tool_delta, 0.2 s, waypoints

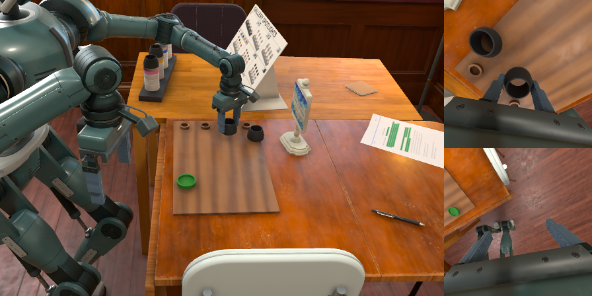R -172 519 627, 1 100 0, -20 0 -98, 110. L 61 775 1214, 1 100 -1, -74 0 -67, 52. Base. Camera 838, 3 58 81, 100 -5 0

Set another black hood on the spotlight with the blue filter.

R500500500 L470493470500500500490 B500500500
